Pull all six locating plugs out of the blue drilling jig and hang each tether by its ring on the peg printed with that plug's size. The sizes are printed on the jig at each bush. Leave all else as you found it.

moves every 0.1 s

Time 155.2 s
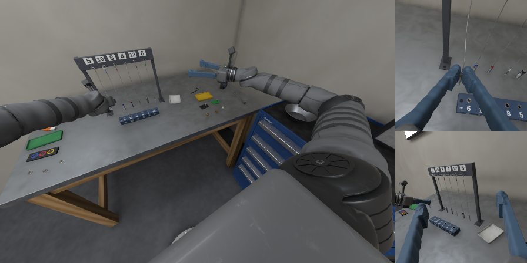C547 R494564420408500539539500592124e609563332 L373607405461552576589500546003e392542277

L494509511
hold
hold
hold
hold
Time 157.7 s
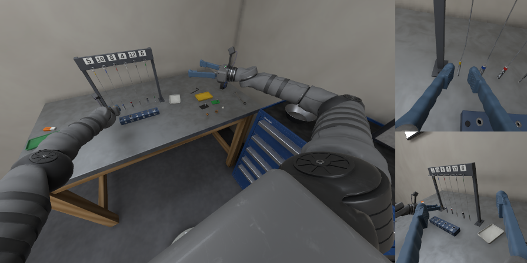C547 R494564420408500539539500592124e609563332 L367624416463542583591500541026e409570284

hold
L503498494499501499500
L506495486497502499506
L511488473495503498500e449449481
L516484462493505497540e447440474
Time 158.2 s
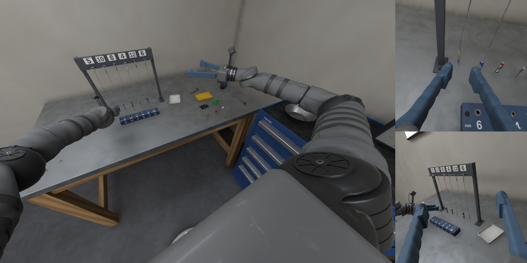C547 R500564418408500540540500592124e615563328 L376621410466545583593500538039e405563280

L519475455492506497539e447438467
L520465453491508497540e452440463
L520457455492509497538e461441463
L520453459493509497537e470443464
L516460465494508498500e479453469
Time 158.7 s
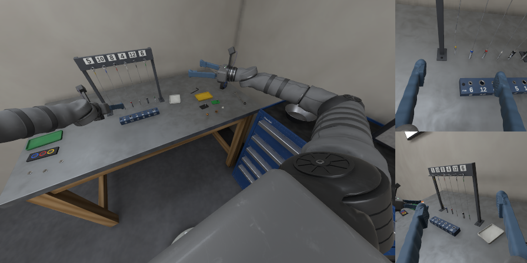C547 R494564420408500539539500592124e609563332 L378606393476554581596500529124e381538267

L512470474495506498500e487465477
L508482484e493478486
L505491492e498488493
L502497497e499495497
L500499499499501500500e500498499
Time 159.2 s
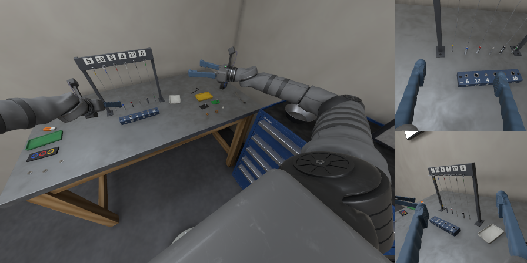C547 R494564420408500539539500592124e609563332 L380599388480557580597500525124e377529261

hold
hold
hold
hold
hold
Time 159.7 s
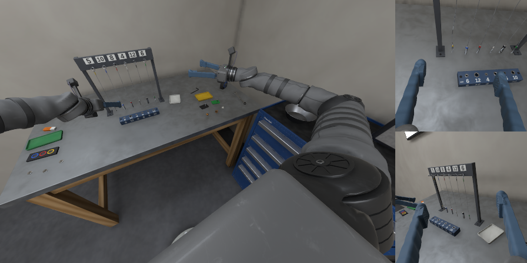C547 R494564420408500539539500592124e609563332 L380599387480557579597500524124e377528261

hold
hold
hold
hold
hold
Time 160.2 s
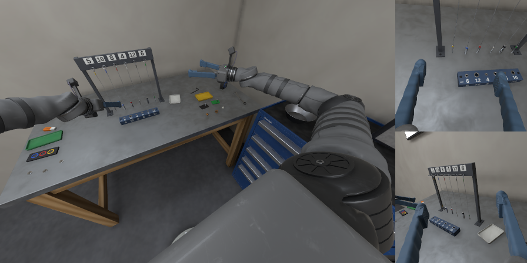C547 R494564420408500539539500592124e609563332 L380599388480557579597500524124e377528261

hold
hold
hold
hold
hold
